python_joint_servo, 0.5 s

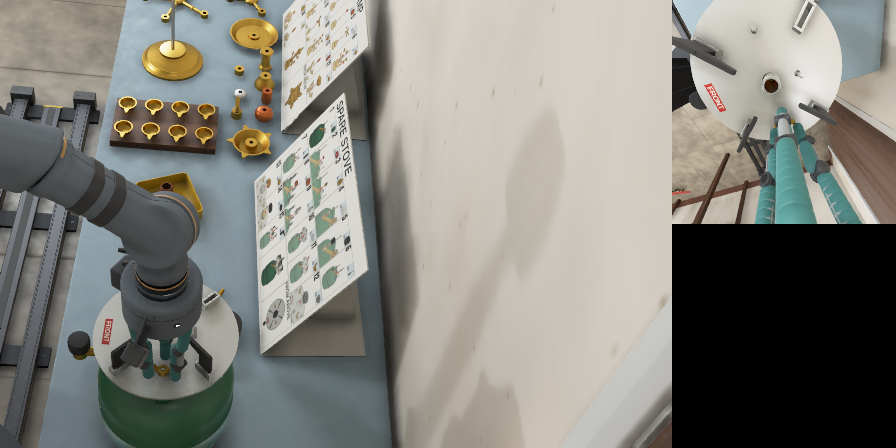R joints 53 -53 23 106 -16 59 -132, 505 -122 285, 1 0 -100, 90 44 1, 27. Torso joints 832. Camera 568 -783 1391, 13 64 -76, 99 -3 15
arm.servo_j([0.923, -0.931, 0.405, 1.845, -0.278, 1.035, -2.300])
arm.gripper.move(0.027)
torso.move(0.832)

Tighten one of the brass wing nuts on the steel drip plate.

arm.servo_j([0.930, -0.935, 0.421, 1.861, -0.262, 0.995, -2.291])
